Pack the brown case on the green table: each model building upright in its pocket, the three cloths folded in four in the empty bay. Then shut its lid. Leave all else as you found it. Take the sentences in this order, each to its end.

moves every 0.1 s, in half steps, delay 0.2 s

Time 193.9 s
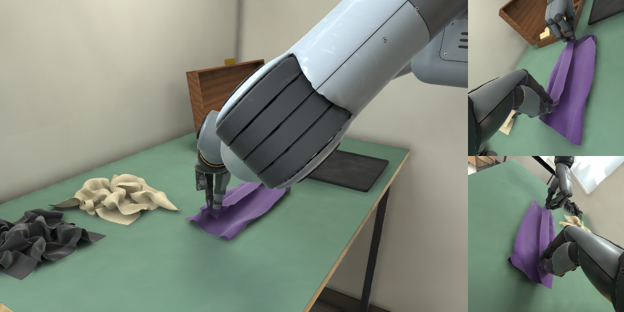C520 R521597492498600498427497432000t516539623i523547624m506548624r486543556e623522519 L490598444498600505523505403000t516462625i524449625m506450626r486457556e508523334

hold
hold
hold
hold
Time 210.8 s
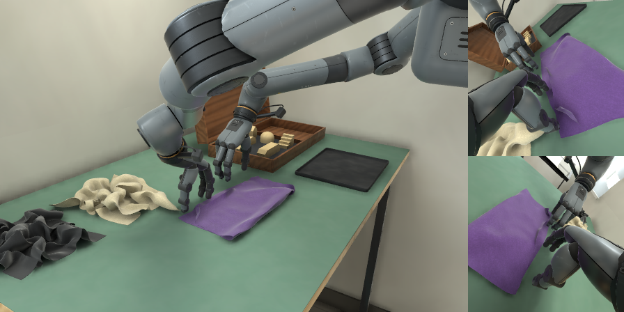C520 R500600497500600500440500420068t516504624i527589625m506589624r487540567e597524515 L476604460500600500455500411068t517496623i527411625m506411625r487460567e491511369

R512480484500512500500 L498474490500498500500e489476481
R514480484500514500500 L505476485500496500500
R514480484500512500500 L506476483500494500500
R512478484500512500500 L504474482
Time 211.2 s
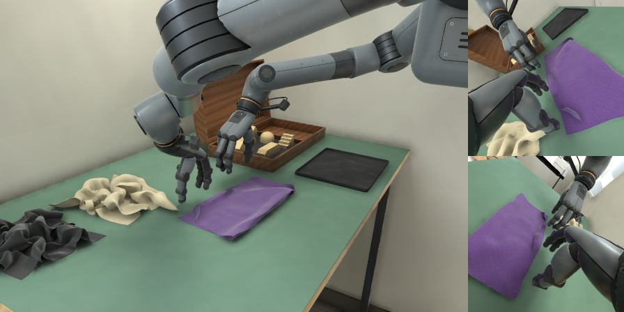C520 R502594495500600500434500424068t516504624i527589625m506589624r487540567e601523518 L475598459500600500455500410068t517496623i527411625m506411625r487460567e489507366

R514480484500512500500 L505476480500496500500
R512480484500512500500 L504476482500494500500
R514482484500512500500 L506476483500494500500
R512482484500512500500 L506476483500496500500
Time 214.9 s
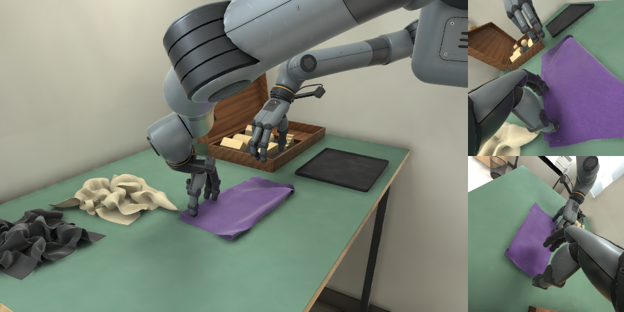C520 R524586496502600503433504426068t516504624i527589625m506589624r487540567e622514524 L480606460502600505462505408068t517496623i527411625m506411625r487460567e492512365

L473498501
L474498499
L478494499
L486488498
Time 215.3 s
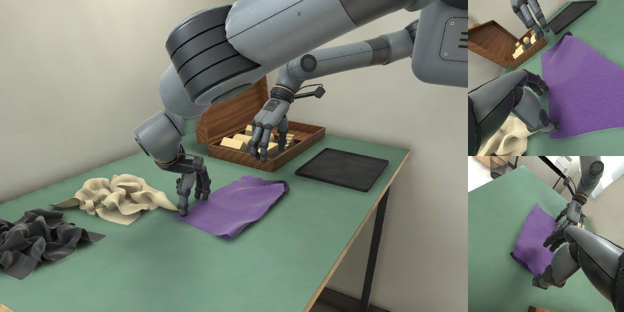C520 R524586496502600503433504426068t516504624i527589625m506589624r487540567e622514524 L475606460502600505462505408068t517496623i527411625m506411625r487460567e492513367

L493478497
L498474495
L498474495e491480487
L499480497e493484492
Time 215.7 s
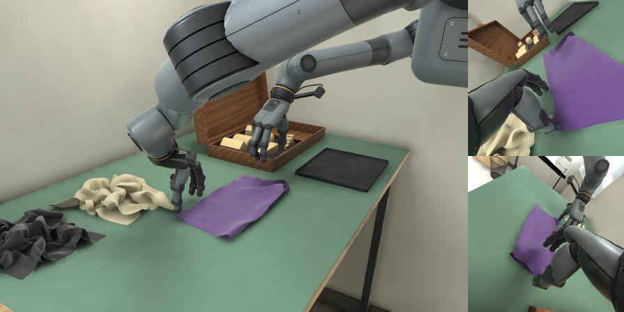C520 R524586496502600503433504426068t516504624i527589625m506589624r487540567e622514524 L472603459502600505462505408068t517496623i527411625m506411625r487460567e492512366

L499486497e494488493
L501492498
hold
hold
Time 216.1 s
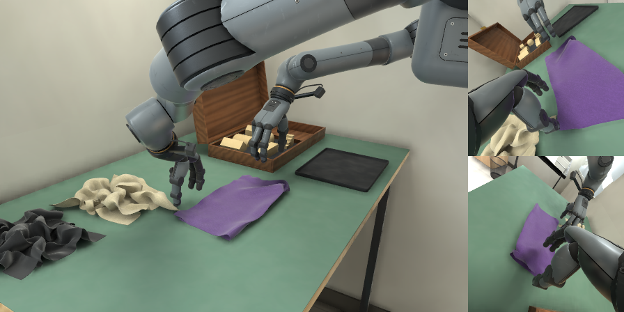C520 R524586496502600503433504426068t516504624i527589625m506589624r487540567e622514524 L472599458501600505462505408068t517496623i527411625m506411625r487460567e490509364

hold
R502506496500496500500 L511502492500502500500
R502514492503494499500 L522502482497506501500
R500520487503492499500 L535502472494508504500
R500524487501490498500 L542502467494510504500
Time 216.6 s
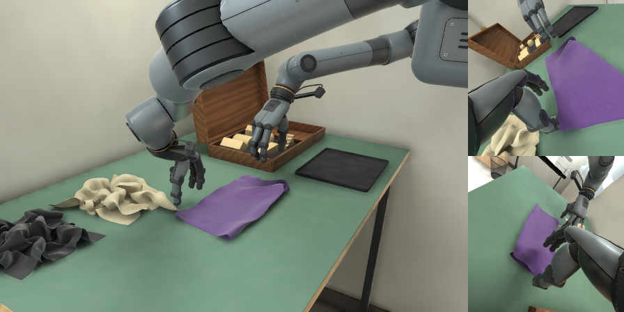C520 R524587496502600503434504425068t516504624i527589625m506589624r487540567e622514524 L473599458502600505462505408068t517496623i527411625m506411625r487460567e490509363

R501526485501488498500 L547504462494510504500
R501526483503488499500 L547504462492512503500e496482476
R501526485503490499500 L547502465492512503500e496482480
R501526485501490498500 L545502466494510504500e499486479
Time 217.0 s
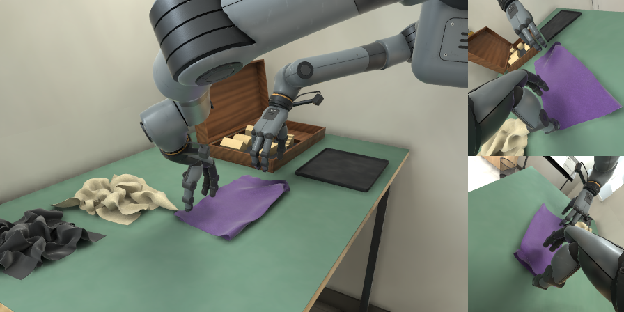C520 R524592493503600504439505421068t516504624i527589625m506589624r487540567e619517523 L481599451499600501456500410068t517496623i527411625m506411625r487460567e489506357

R500522487501492498500 L538504471495508502500
R501516489502494501500 L528502478496506500500
R500508496502496501500 L517500488497504501500
hold
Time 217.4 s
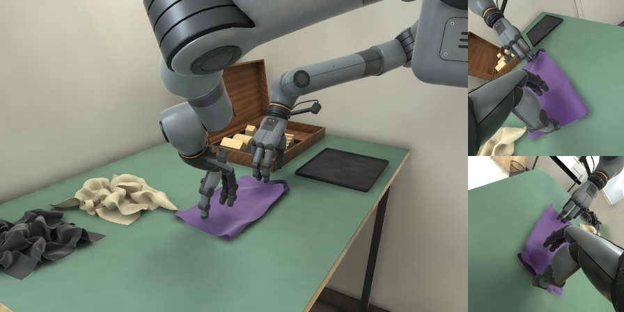C520 R524597490504600506445507417068t516504624i527589625m506589624r487540567e616519521 L490600443496600496449494414068t517496623i527411625m506411625r487460567e489503353

R500500500
hold
R500502500
R499508502 L497508501
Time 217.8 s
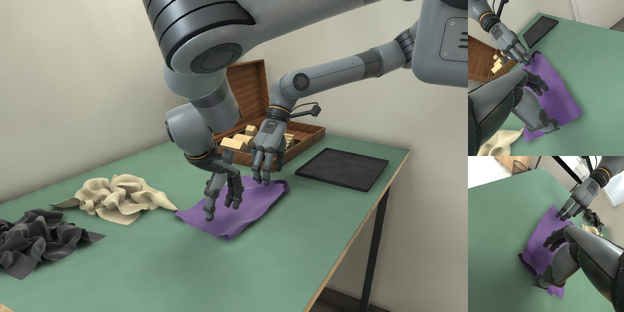C520 R524599489504600507447507416068t516504624i527589625m506589624r487540567e616520521 L492600442496600495447493415068t517496623i527411625m506411625r487460567e489503352

R499514502 L496516503
R497518501 L498520504
R496522503 L498520504
R496520503 L497520501
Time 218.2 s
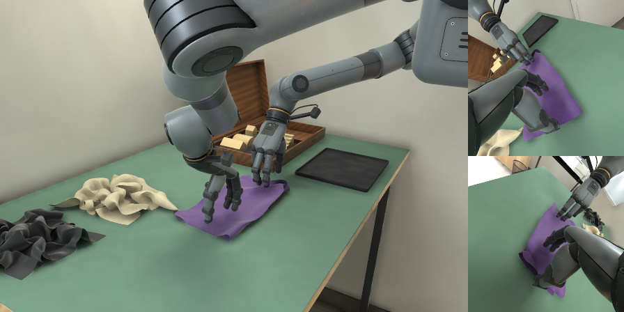C520 R524600490504600506447507416068t516504624i527589625m506589624r487540567e616520521 L492602442496600495447493415068t517496623i527411625m506411625r487460567e489504352

R497516501 L497518501
R499510502
R500504500
L498502499
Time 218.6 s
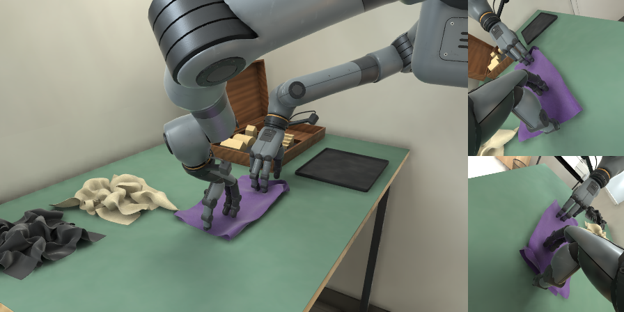C520 R523605490504600506447507416068t516504624i527589625m506589624r487540567e614522519 L491606443496600495447493415068t517496623i527411625m506411624r487460567e490506354

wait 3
R500502500
Lm500499500
R500502500
hold
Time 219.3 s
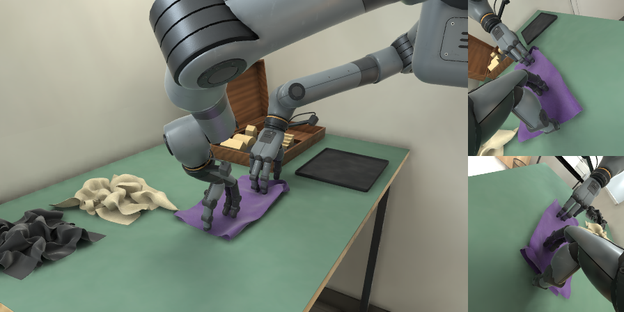C520 R523605490504600506447507416068t516504624i527589625m506589624r487540567e614523519 L491606443496600495447494415068t517496623i527411625m506411624r487460567e490507354

R500502500 Lm500498501
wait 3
L500500500
hold
Rm500501501
hold
Lm500499500
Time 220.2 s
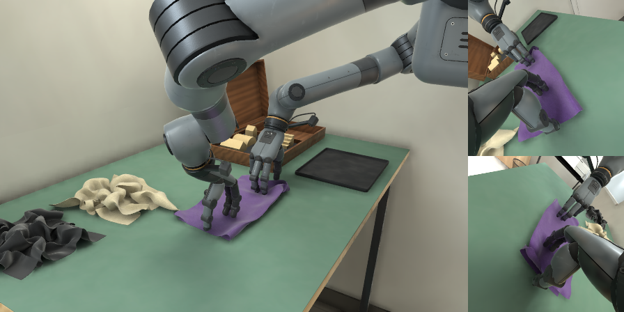C520 R523605490503600506447507416068t516504624i527589625m506589625r487540567e614523519 L491606443496600495447493415069t517496623i527411625m506411625r487460567e490506354

hold
R503502499 L501502498
R505502498 L504502497
R506502496 L506502496
R509502495 L509502495
R510502494 L510502494
R510502494m500501500 L510502494
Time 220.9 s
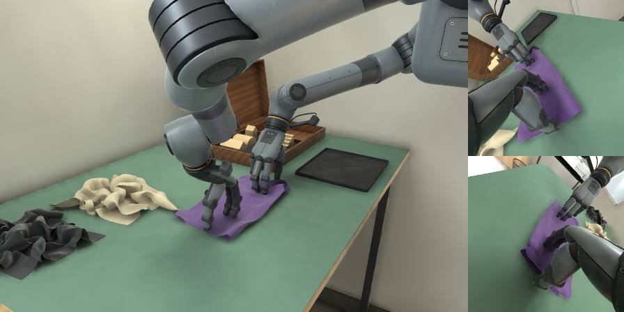C520 R524605490503600506447507416068t516504624i527589625m506589625r487540567e615523519 L492606442496600495447493415069t517496623i527411625m506410625r487460567e490506354

R509502495 L509502495
R508502497 L506502496m500501500
L504502497
hold
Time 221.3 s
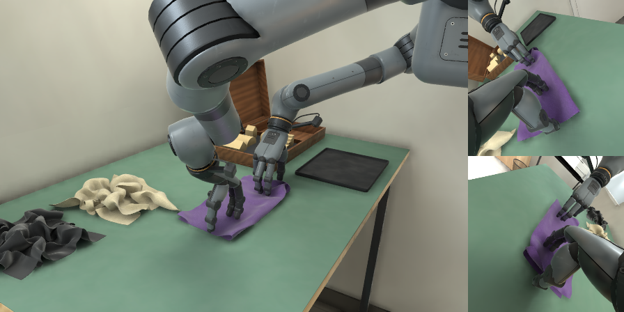C520 R525605489503600506447507416069t516504624i527589625m506589625r487540567e616522519 L494606441496600495447493415069t517496623i527411625m506410625r487460567e490506352

R501502498
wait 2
R501504498 L501504498
R500506500m500499500
L501506498
R502506501 L500508500
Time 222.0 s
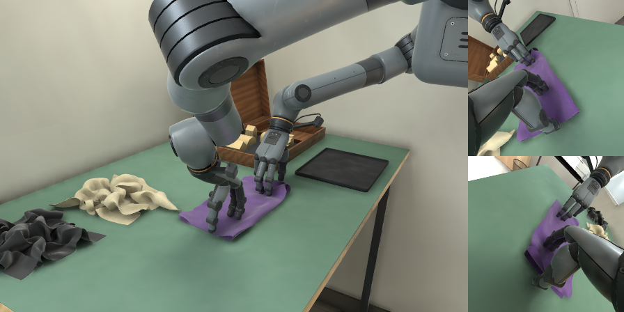C520 R526605488503600506446507416069t516504624i527589625m506589624r487540567e617522519 L494606441496600495447494415069t517496623i527411625m506411624r487460567e490506352

R502508501
hold
Li500499500
R502508501m500500501 L499508497
Ri500501500
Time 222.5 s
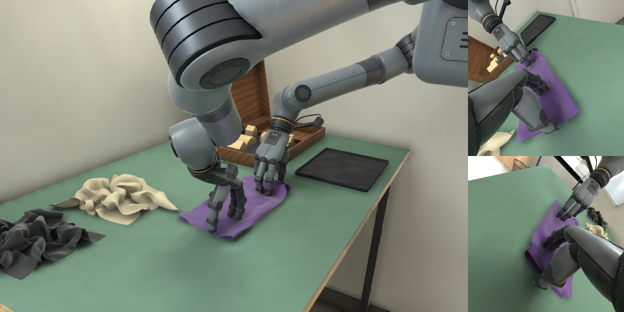C520 R526606488503600506447506416068t516504624i527588625m506589624r487540567e617522519 L494606441496600496447494415068t517496623i527412625m506411624r487460567e490506352

hold
Li500499500m500500501
hold
Rm500501501 L501508498
R504508500 L502508496
R508508497i500502500 L504508495i500498500
R511510494 L508508493m500499501
R512510493 L511508490
R515508492 L513508491
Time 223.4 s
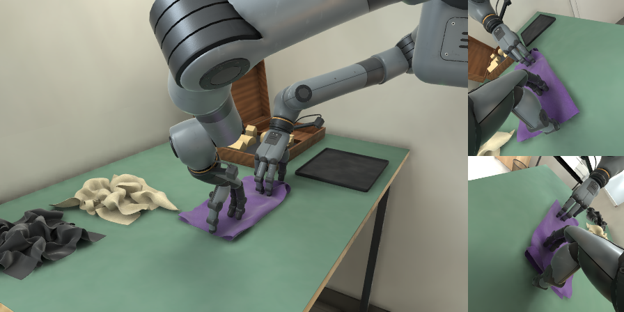C520 R526605488502600506446506416069t516504624i527589625m506589624r487540567e617522519 L494606441496600496448495415068t517496623i527411625m506411624r487460567e491506352

R517510492 L513510491
R513510495 L511508490
R511510496i500500501m500502501 L509508491
Ri500499501 L505510494i500501500
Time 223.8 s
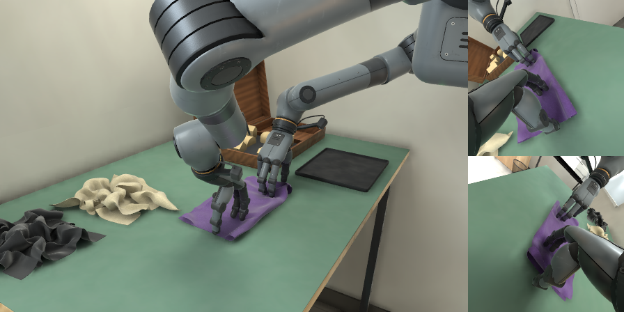C520 R528605487502600506446506416069t516504624i528590625m506588624r487540567e619522519 L496606440496600496448494415069t517496623i527410625m506411624r487460567e491506351

R507510499 L504510495
Ri500499500
Lm500498501
R507510499i500498500
R509508500503498495500
R513504501i500498499
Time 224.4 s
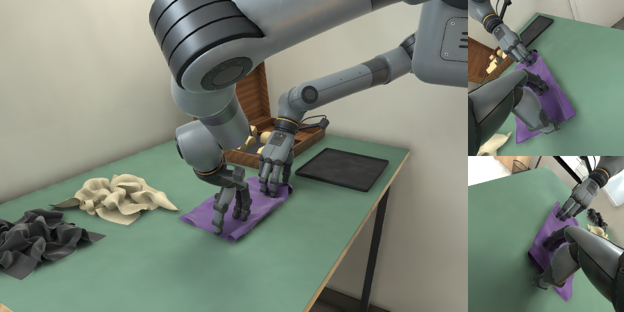C520 R529605486502600506446506416069t516504624i527590625m506589625r487540567e620522519 L497606439496600496448495415069t517496623i527411625m506411624r487460567e491506350

R516504508501498494500
R519502511501498494500 Li500501501
R522502515i500501500
R525502518m500498500
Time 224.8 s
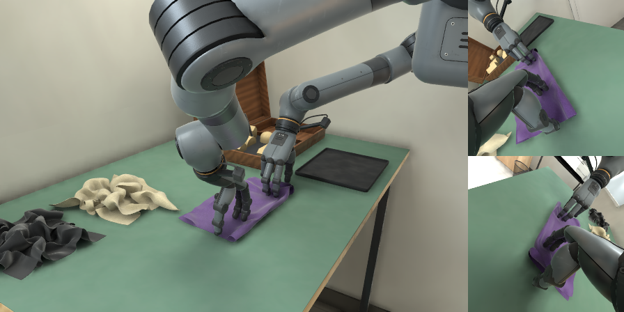C520 R530605487504600506447507416069t516504624i527588624m506591625r487540567e620521520 L497606439496600496448495415069t517496623i527411625m506411624r487460567e491506350

R523504522m500496500 Li500501500m500498501
R522504524
R519502525m500494500
R519502525 Lm500499501
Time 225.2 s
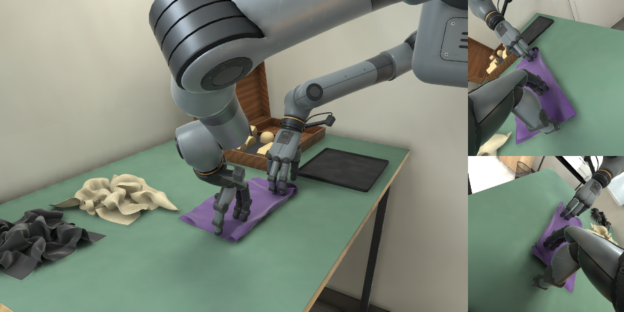C520 R535605490505600506447508415071t516504624i528590624m506593625r487540567e623519521 L497606439496600496448495415069t517496623i527411625m506410625r487460567e491506350

R519502525m500495499
R518502524 Li500502499m500500501
R517500526
R514498522
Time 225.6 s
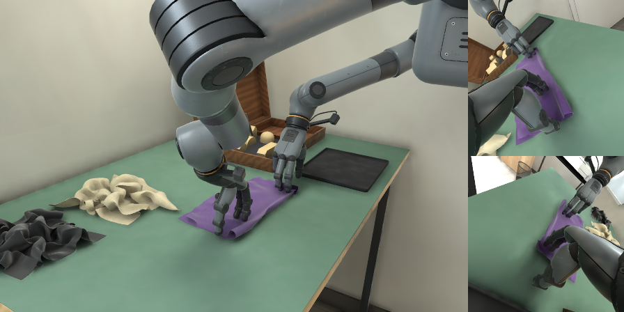C520 R539605495505600506447508415069t516504624i528591624m506588625r487540567e627517522 L498606439496600496448495415069t517496623i527411625m506410625r487460567e491506350

R512490517m500501500 Li500499500
R509484513m500502500
R506480510
R506478510 Lm500500501
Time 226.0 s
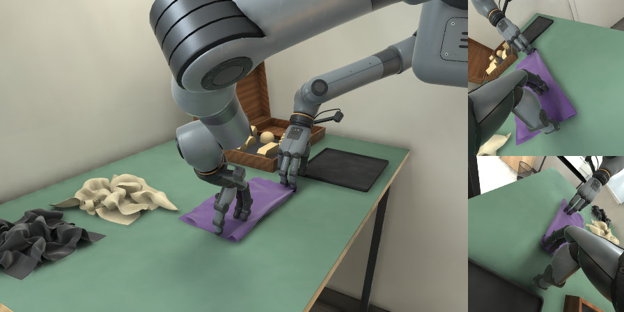C520 R543604499505600506447508415067t516504624i527589624m506587624r487540567e629514523 L498606439496600496447495415068t517496623i527412624m506410625r487460567e491506350

R504478506
R502480501500502500500
R498482495499506502500
R495486491497508501500
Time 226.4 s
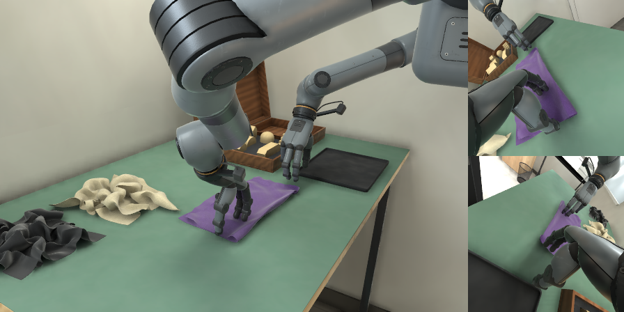C520 R544600501505600507448508415068t516504624i527589624m506588624r487540567e631511524 L498606439496600496447495415069t517496623i527412624m506410625r487460567e491506350

R494488490497510501500
R494488489499510502500
R494486489499508502500
R495486487497508501500 Lm500501501
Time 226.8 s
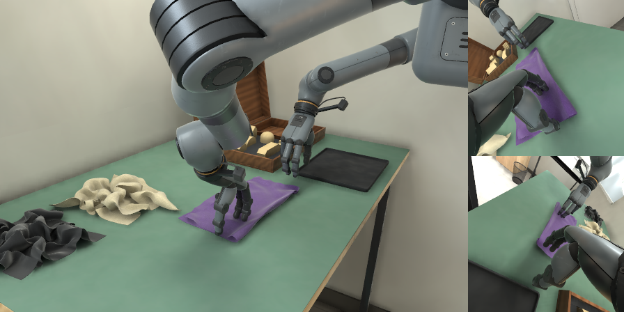C520 R544596500505600505443507418068t516504624i527589624m506588624r487540567e633509524 L498606439496600496447495415069t517496623i527412624m506410625r487460567e491506350

R494488489497510501500
R494488489499510502500
R494488489499508502500
R495488487497508501500
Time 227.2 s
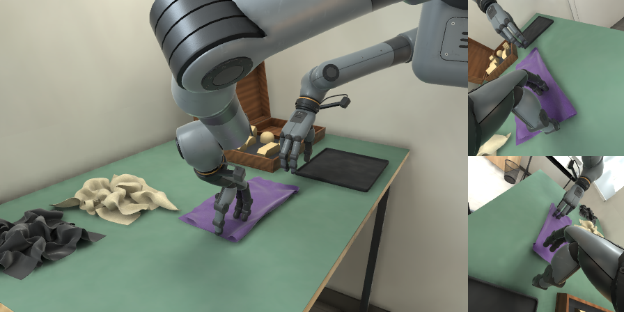C520 R543593497504600503437505422068t516504624i527589624m506588624r487540567e635508524 L498606439496600496447495415069t517496623i527412624m506410625r487460567e491506350

R494488489497508501500
R494488489499510502500
R494488489498508504500
R494490489499508502500
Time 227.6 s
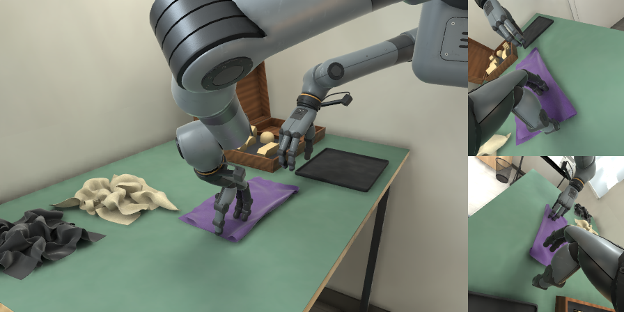C520 R542590494503600502432504427068t516504624i527589624m506588624r487540567e636508524 L498606439496600496447495415069t517496623i527412624m506411625r487460567e491506350

R495492491499506502500
R498494495497504501500
R498498499
hold
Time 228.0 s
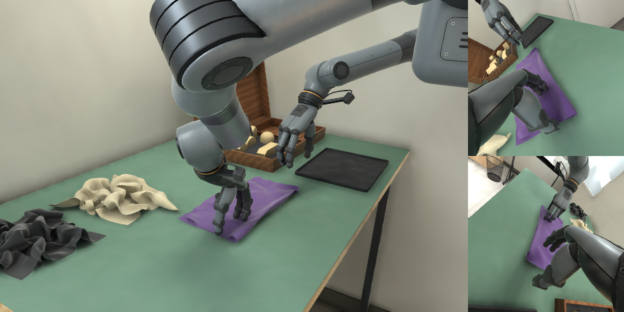C520 R541588492502600501428502431068t516504624i527589624m506588624r487540567e638508524 L498606439496600496447495415069t517496623i527412624m506411625r487460567e491506350

hold
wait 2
R495500491500498500500t500505500i499494500m500495500 L500502496t500493500i499506500m500505500
R490502480500496500500 L499492493
R482504467500492500500t500505500i499494500m500495500 L498478495t500493500i499506500
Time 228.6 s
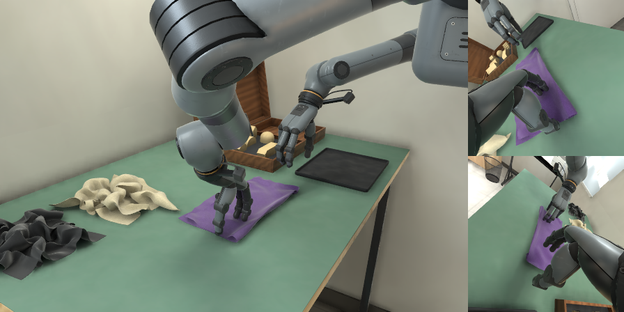C520 R540588492502600500427501431068t516504624i527589624m506588624r487540567e638508524 L498606439496600496447495415069t517496623i527412624m506411625r487460567e491506350

R476504458500490500500t500505500i500496500m500495500 L496466498t500495501i500504501m500505500
R474504452502488501500t500505500i500497500 L490464498i500502500m500502499
R473504450501488503500t500502500m500499500 L479466497501500498500t500490500i500505500m500505499r500500498
R472504447499488502500t501509500i500494500m500496500r500500498 L471472495t499500500i500501500m500501500r500499500
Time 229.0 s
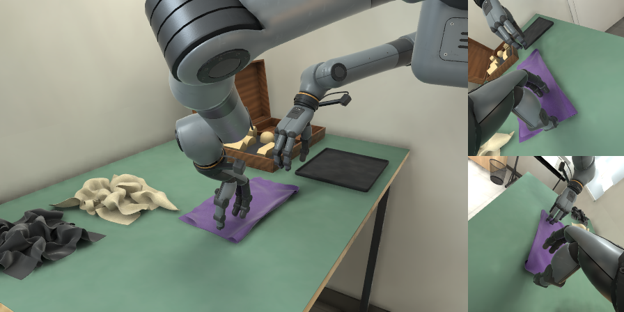C520 R537588485502600500431501428056t517510624i527582624m506582624r487540567e634512523 L497602438496600495447493415055t517488623i527418625m506416625r487460567e490504348

R471506449499488502500t500501500i500499500m500499500r500499500 L466478493501502498500t500493499i500504500m500505500r500500499
R473514450500488500500t500508499i500496500m500496500r500500499 L461478493502502496500t500504500i500498500m500500501r500500501
R476522453500490500500t500497500i500503500m500501500r500500501 L462478491502500496500
R476526453500492500500i500502500 L460480492i500498500
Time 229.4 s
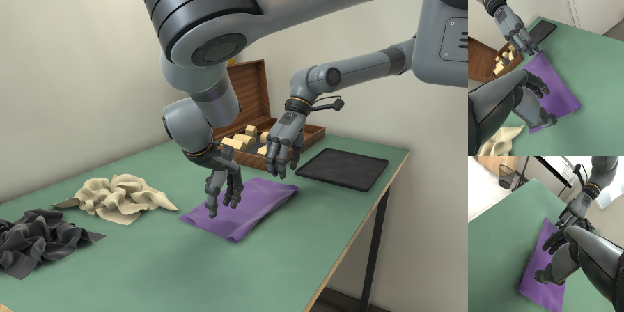C520 R531589474500600501438501422045t517516624i526577624m506579624r487540566e626519521 L492596437497600496447495415046t517484624i526421625m506420624r487459566e490500346

R477528454500492500500 L461480493502500496500
R478526457499494502500 L464480492
R478526461499494502500 L466482493501500498500
R484520468 L473486496503500499500
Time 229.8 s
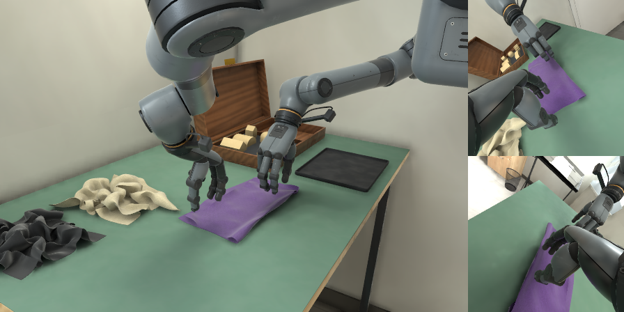C520 R525595464501600501444501417049t517514624i527580624m506579624r487540567e617526516 L483591435499600497447497415050t517486624i527420625m506420625r487460567e489498345

R490512480500496500500 L482492496
R496506489 L491496496
R499502497
hold
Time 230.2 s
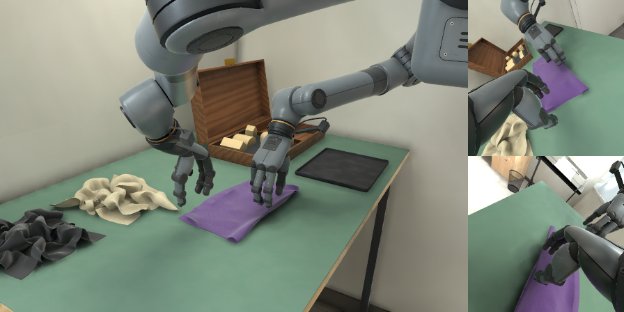C520 R522599457501600500447501415050t517514624i527580624m506579624r487540567e612530513 L477588434500600499447499416050t517486624i527420625m506420625r487460567e489497344

hold
R499506502
R497514501499500502500
R497518501
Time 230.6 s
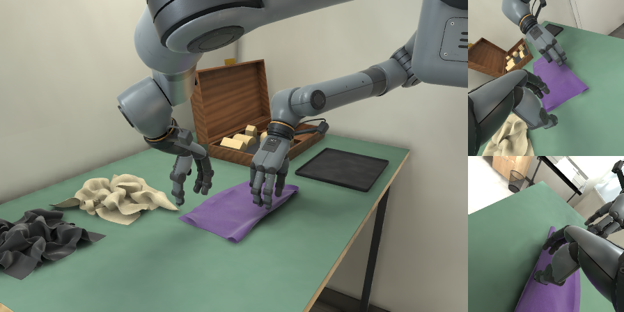C520 R522599457500600500447501415050t517514624i527580624m506579624r487540567e612530513 L477588434500600498447499415050t517486624i527420625m506420625r487460567e489497344

R498518504
R498516504
R499514502499502502500
R500508500
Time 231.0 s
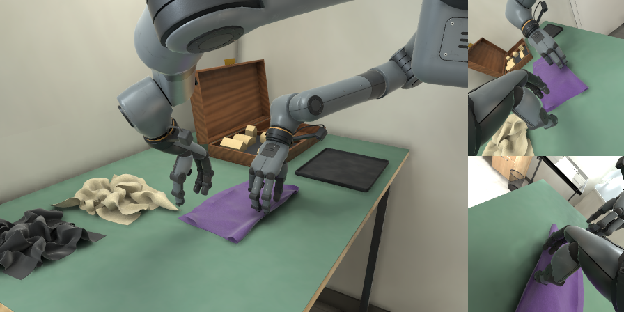C520 R521603457500600500447500415050t517514624i527580624m506579624r487540567e611531512 L477588434500600498447499415050t517486624i527420625m506420625r487460567e489497344

hold
R500502500t500501500
hold
hold
Rt500501500
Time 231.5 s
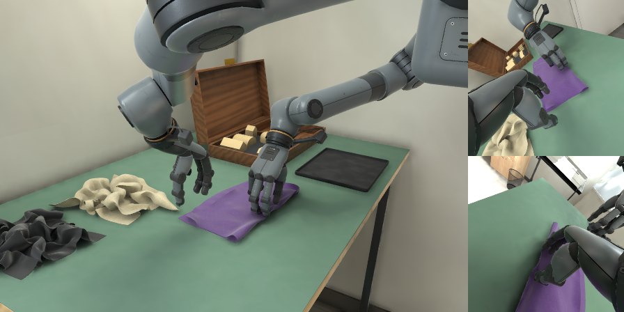C520 R521605457499600500446499416050t517513624i527580624m506579624r487540567e612532511 L477588434500600498447499415050t517486624i527420625m506420625r487460567e489497344

hold
R500502500
R500506500t501501500
R500506500
R500506500
R500506500
R500508500m500501501
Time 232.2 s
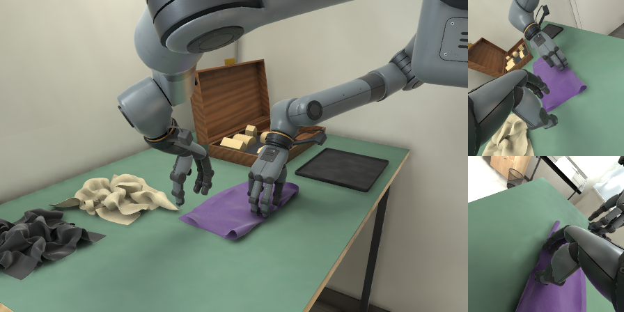C520 R521606457499600500446499416050t517514624i527580624m506579624r487540567e611532511 L477588434500600498447499415050t517486624i527420625m506420625r487460567e489497344

hold
R502506501
Rt500501500
Ri500501501m500502501 L499500502
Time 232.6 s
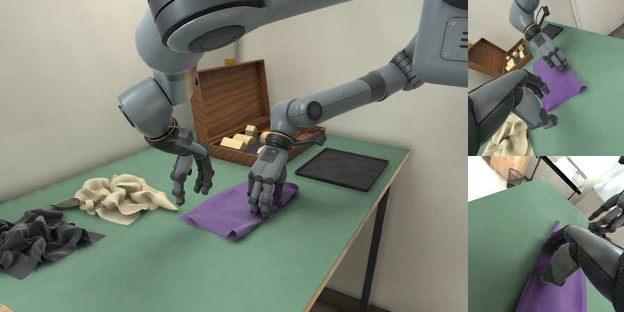C520 R521606457499600500446499416050t517513624i526579624m506579624r487540567e611532511 L477588434500600498447499415050t517486624i527420625m506420625r487460567e489497344

hold
Ri500502500
Ri500502500
Rm500502501
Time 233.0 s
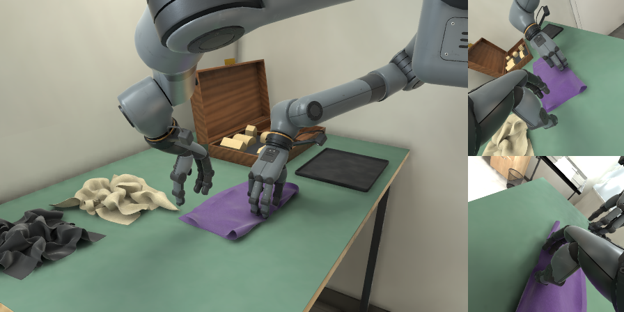C520 R521606457498600499446499416049t517513624i526579625m506579625r487540567e611532511 L477588434500600498447499415050t517486624i527420625m506420625r487460567e489497344

Rm500503501
hold
Rt500503500i500498500m500498500
R500506500t500509500i499492500m500492500
Rt500501500i500498500m500498500
R502504501t501512499i500494499m500495499r500500499
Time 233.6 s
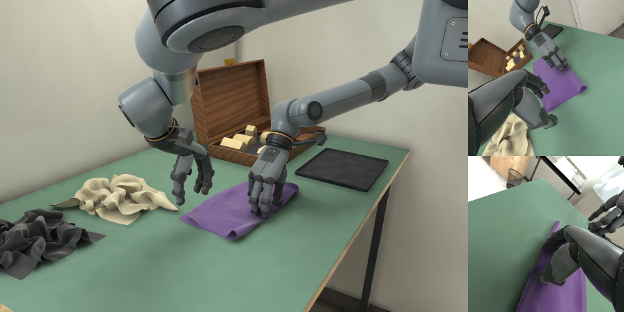C520 R521606457498600499446498416049t517514624i526579625m506579625r487540567e612532511 L477588434500600498447499415050t517486624i527420625m506420625r487460567e489497344

Rt502523495i499489498m500491497r500500497
R502506501t503530492i499485497m500487496
Rt502525492i499486497m500487496r500500497
Rt501515495i499488497m500490498r500500497
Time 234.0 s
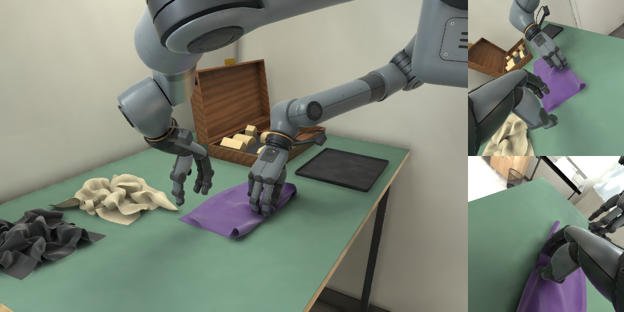C520 R521606457499600499446499416024t518530622i526571624m506570623r487540565e611532511 L477588434500600498447499415050t517486624i527420625m506420625r487460567e489497344

Rt500505500i499492499m500495500r500500497
R502504501t500500502i500495500m500498501r500500497
Rt499496502m500499501r500500497
R501506503t499495502i500497500m500499501
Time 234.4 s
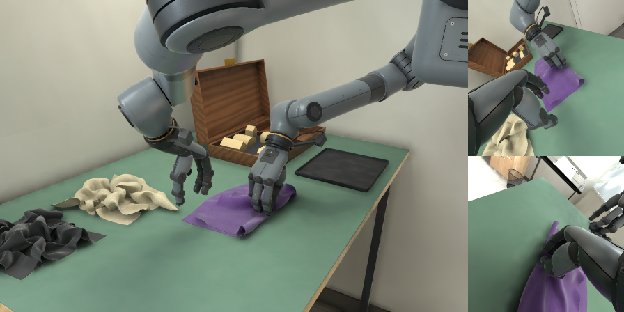C520 R521606457499600499446499416000t519545618i525562623m506560621r487540561e611532511 L477588434500600498447499415050t517486624i527420625m506420625r487460567e489497344

Rt499494503i500499501m500500502r500501497
Rt499494503i500500501m500501502r500501498
Rr500502500
Rr500501502
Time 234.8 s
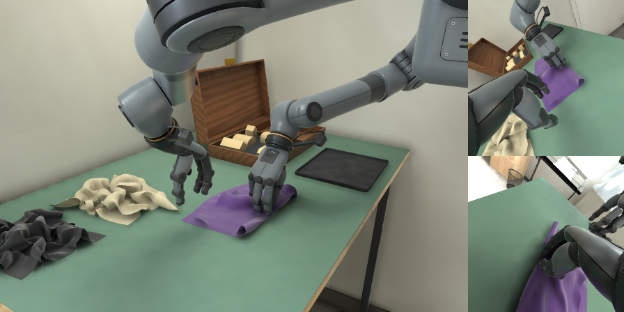C520 R521606457499600499446499416005t518538621i525560623m506560623r487541558e611532511 L477588434500600498447499415050t517486624i527420625m506420625r487460567e489497344

Rt500497501r500500503
Rt500496501r500499503
Rr500499503
R501506503t500498501i500500501r500499503
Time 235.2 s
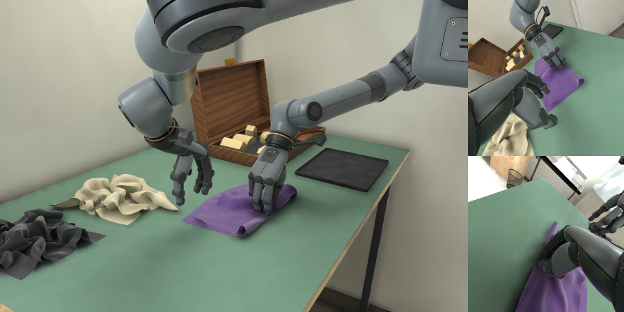C520 R521606457499600499446499416007t517537622i525561624m506560624r487542560e611532511 L477588434500600498447499415050t517486624i527420625m506420625r487460567e489497344

Rt500506498i500496499m500496499
R501504503t501516494i499491497m500492496r500500499
Rt502522491i499487496m500488495r500500497
Rm500491496
